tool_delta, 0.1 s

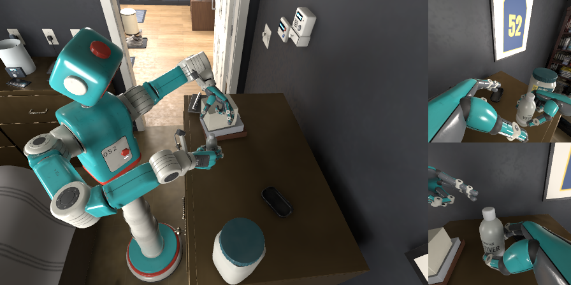R 15 496 413, 18 49 85, 98 0 -21, 24, tips 10 15 82, 16 48 83, 4 49 83, -7 29 37, -14 28 33. L 25 429 462, -16 64 -75, -98 0 21, 63, tips 10 8 81, 16 -69 82, 4 -70 83, -7 -26 44, -15 -25 40. Camera 691, 4 75 66, 100 -5 0

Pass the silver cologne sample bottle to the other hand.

R500500500500500500485t501517495i499491498m500493498r500500500l500500500 L500500503500500500499t500496500i500504501m500503500r500500500l500500500
